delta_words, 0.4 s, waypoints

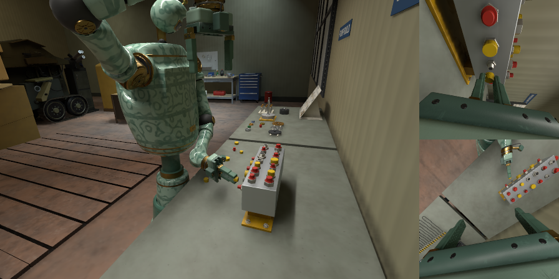R 6 12 565, 0 100 0, 73 0 68, 110. L 77 429 728, 70 11 -71, -8 -97 -23, 19. Base. Camera 1395, -1 34 94, 100 4 0

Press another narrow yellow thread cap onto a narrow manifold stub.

R right 0 tipaway 0 L right 32 near 12 tipaway 0 close 19 B500500500
